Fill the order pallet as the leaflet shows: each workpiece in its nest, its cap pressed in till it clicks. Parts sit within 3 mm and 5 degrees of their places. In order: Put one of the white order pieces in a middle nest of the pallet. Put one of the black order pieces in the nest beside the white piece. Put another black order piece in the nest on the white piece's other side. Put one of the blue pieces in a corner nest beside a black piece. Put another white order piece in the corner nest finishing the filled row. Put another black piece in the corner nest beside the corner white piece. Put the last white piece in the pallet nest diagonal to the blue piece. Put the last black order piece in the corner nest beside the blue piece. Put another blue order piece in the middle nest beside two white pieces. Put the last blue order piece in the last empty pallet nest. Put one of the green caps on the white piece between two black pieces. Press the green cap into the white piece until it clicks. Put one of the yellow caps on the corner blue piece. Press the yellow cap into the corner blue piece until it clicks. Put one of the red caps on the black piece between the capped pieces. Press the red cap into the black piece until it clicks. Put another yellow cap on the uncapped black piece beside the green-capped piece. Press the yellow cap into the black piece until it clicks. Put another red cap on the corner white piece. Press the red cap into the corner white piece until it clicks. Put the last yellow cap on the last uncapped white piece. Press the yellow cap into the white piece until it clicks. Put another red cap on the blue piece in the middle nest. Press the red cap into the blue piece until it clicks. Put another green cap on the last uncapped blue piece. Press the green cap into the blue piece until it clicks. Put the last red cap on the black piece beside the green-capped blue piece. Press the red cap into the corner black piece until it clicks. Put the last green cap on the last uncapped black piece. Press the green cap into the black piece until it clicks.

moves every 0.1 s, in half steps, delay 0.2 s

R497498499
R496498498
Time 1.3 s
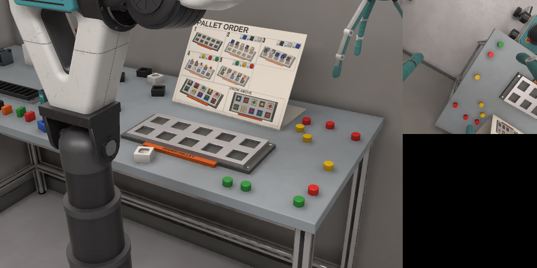C527 R590588505500600500413500550175t500404700i583548700m417548700e568499420

R497500495
R497506488501502502500
R499514479501504502500
R498522471500506504500
R495530465501508506500
R490542461501508509500
R483552461502508511500e508576455
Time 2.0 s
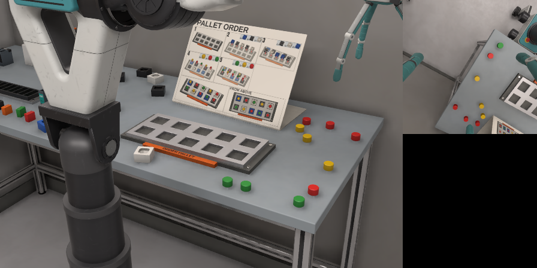C527 R590590502499600500414499551175t500404700i583548700m417548700e568502417

R475562464500508512500e510590459
R463570471501506513500e510602463
R452578483502502515500e509608469
R440584498502498518500e511618479
R427586515502494518500e513624499
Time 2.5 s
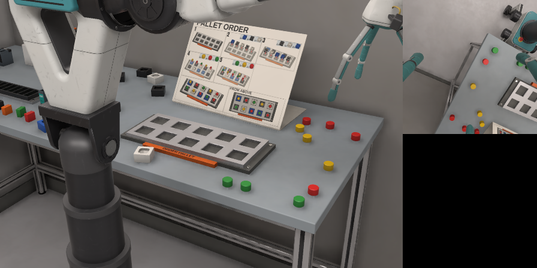C527 R587601495491600502417492556175t500404700i583548700m417548700e570516408

R414586532502490518500e515630517
R402582551502484515500e515628535
R390574566504478514500e514622553
R383564580505474511500e515612573
R376552589504470507500e514600588
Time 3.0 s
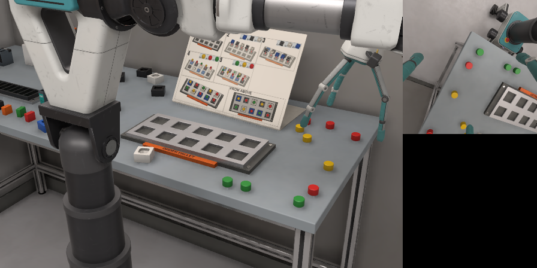C527 R570621499478598503416480551175t500404700i583548700m417548700e573547410

R375540594505466504500e514584602
R374526597504462500500e512572615
R378514595504460495500e509558624
R383504592505460490500e507540628
R390496585506460487500e504522624
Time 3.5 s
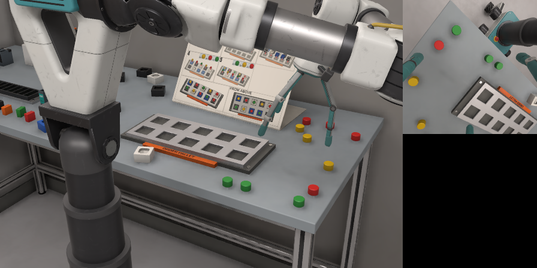C527 R545630517474596500408475530175t500404700i583548700m417548700e575565432

R399490577507462484500e501508622
R409486566507464481500e496498618
R421482559506466480500e495488609
R432482549506468480500e494482596
R444482542504472481500e493478584
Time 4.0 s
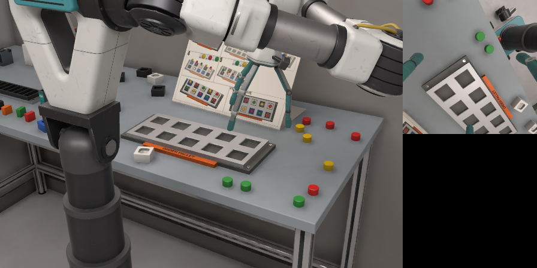C527 R525630533484599497401484504175t500404700i583548700m417548700e575568459

R455484533506476482500e491476572
R464484525505482485500e493478554
R474488519504486488500e494482539
R481490512502490492500e497486525
R488494507
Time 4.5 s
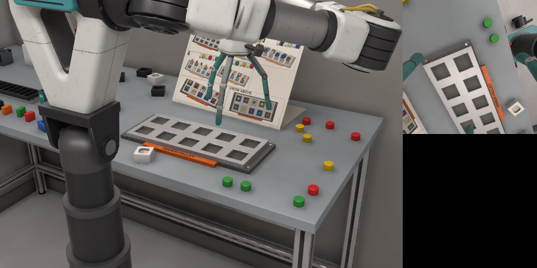C527 R517627541497600499401497485175t500404700i583548700m417548700e573564474

hold
hold
hold
hold
hold
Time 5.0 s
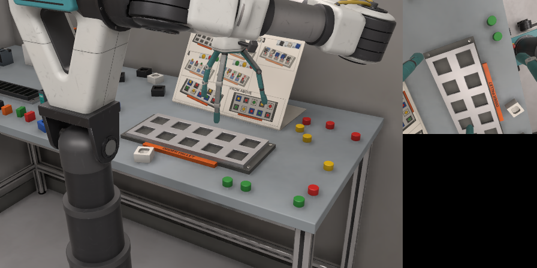C527 R515626542500600500402500482175t500404700i583548700m417548700e573563476

R494496499
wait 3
R494498499
R488500500502498499500t500506500i495497500m505497500
R481504500t500512500i490494500m510494500
R471510502500496500500t500512500i490494500m510494500
R460516504500496500500t500511500i491495500m509495500
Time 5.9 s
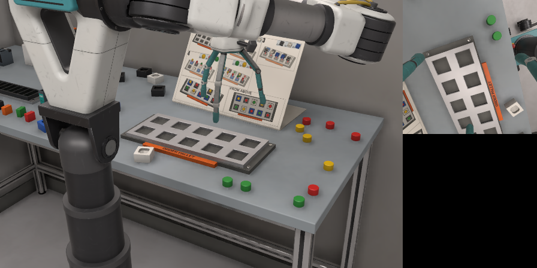C527 R514626542500600500402500481165t500411700i577544700m423544700e573563477

R447522505500494500500t500511500i490495500m510495500
R437526504500494500500t500511500i491495500m509495500
R428530505500494500500t500511500i491495500m509495500
R425532504t500511500i491494500m509494500
R423532505500496500500t500511500i491494500m509494500
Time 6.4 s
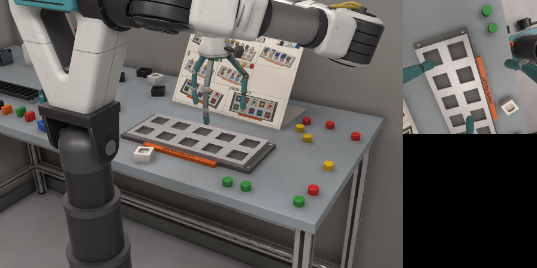C527 R504631543500600500402500478129t500430700i562536700m438536700e569567484

R423532505500494500500t500511500i490494500m510494500
R423532505t500511500i490495500m510495500
R423532505502494499500t500511500i490495500m510495500
R423532505t500512500i490494500m510494500
R423534505500494500500t500503500i496498500m504498500
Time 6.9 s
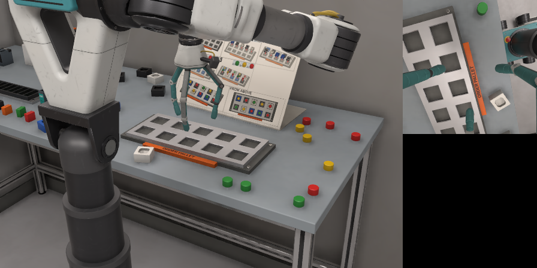C527 R489638545500600500403500475092t500449700i546527700m454527700e561573494

R423532505500494500500t500515498i481489497m519489497
R423532505t500502500i497498500m503498500
R424534503500494500500t500511498i488493498m512493498
R425534504t500495501i506504501m494504501
R425534504500494500500
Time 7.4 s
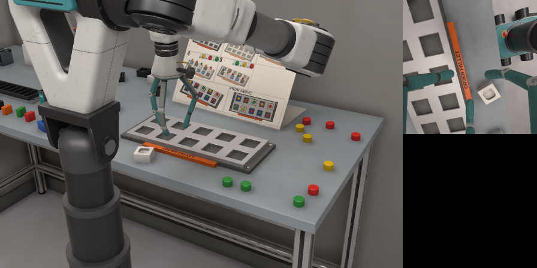C527 R474645546500600500404500471064t500461699i533519699m467519699e551580504

R428536505i507504501m493504501
R432534505503494501500t500498500
R443532503
R457530503503494501500
R471526502
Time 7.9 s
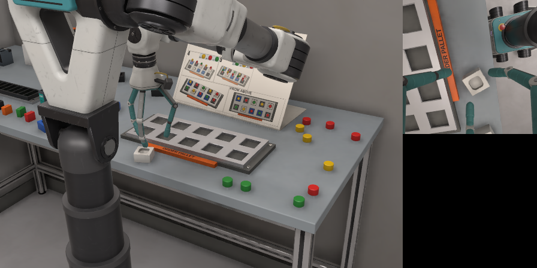C527 R461652547500600500405500468073t500457700i537522699m463522699e541585510

R484518501500496500500
hold
hold
hold
R499524498t500503500i498498500m502498500
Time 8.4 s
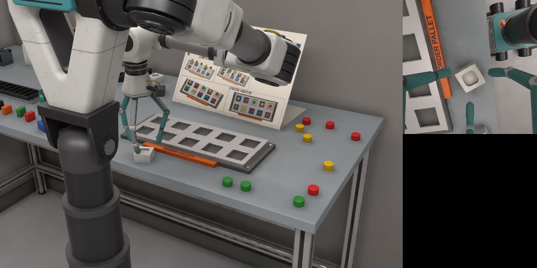C527 R457656547500600500406500465073t500457700i537522699m463522699e538587511

R501544497t500508500i493496500m507496500e503512489
R501546497t500512500i490494500m510494500e503512489
Rt500512500i490494500m510494500
Rt500502500i497498500m503498500
Rt500506498i493496498m508495498
R496500498t500511497i488493496m514491496
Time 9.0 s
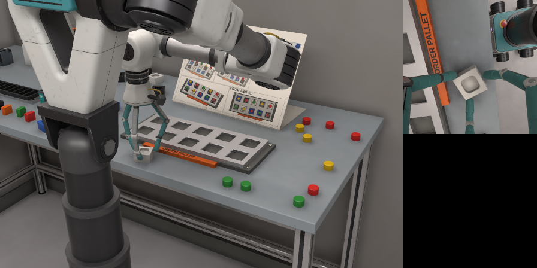C527 R457662547500600500406500465050t500469700i527515699m472517700e538589510

Rt500514496i485491495m517489495
Ri487492496
R497496499
R497482499t500511498i488493497m516488496
R501462502500502500500
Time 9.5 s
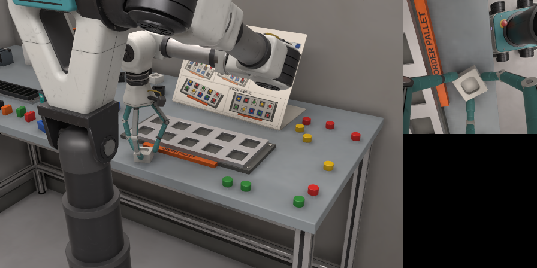C527 R457663547500600500406500465046t500470698i524514698m473517699e538589510

R518440514500508500500
R540428530500514500500
R566436549499518498500t500512497i487494497m515487495
R584452563499520498500
R597472572499522498500
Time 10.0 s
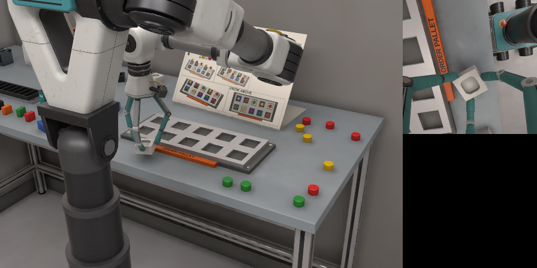C527 R460655549500600500405500469046t500470699i524513698m474517699e540586510

R602486578500522500500
R605494578500522500500
R605500578502522499500
R604506577502522499500
R597514572502522499500
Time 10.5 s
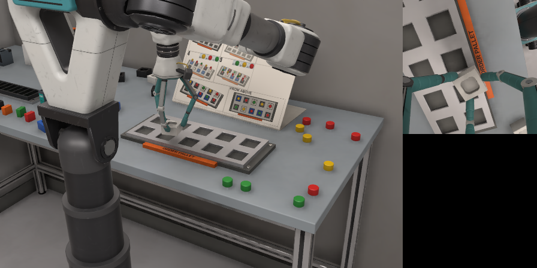C527 R481649564500600499401500484046t500470699i523514698m473516699e549579507

R577524556502522499500
R551532537502522499500
R526528519
hold
Ri489493497m515486495
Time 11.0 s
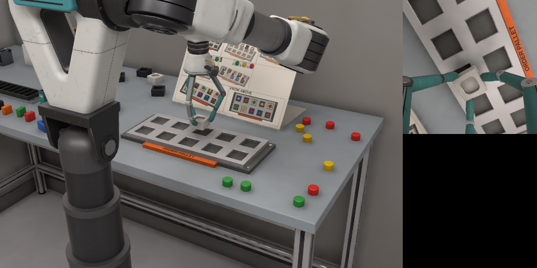C527 R498654576500600500400500500046t500470699i523514698m473516699e551578505

hold
hold
R496500500503500501500
R496504500
R496510500504500502500
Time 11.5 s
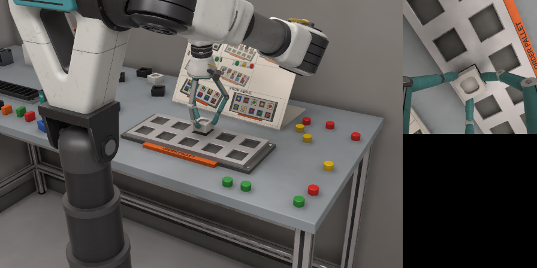C527 R498655577500600500400500502046t500469699i523513698m473515699e551579505

R497514499
R497518499
R497520499
hold
hold
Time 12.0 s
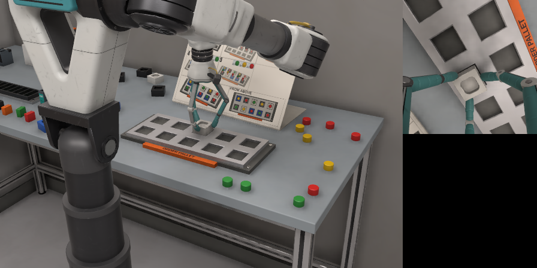C527 R498658577499600502400499502046t500469699i523513698m473515699e551580504

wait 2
Rt500509498i492495498m512490496
R497496499t500503499i497498499m504497499
Rt500499500i501500500m499500500
Rt500499500i501501500m499501500
R497494499t500499500i502501500m499501500
R497488499t500498500i502501500m498501500
R497476499t500494500i506504500m495502500
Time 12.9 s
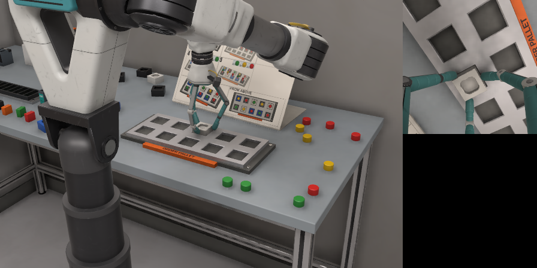C527 R498659577499600502400499502051t500467699i525514698m471517699e550581504

R497462499t500490501i511506501m492504500
R497438499t500492501i510506501
R497420499m496503500
R497418499
R497430499
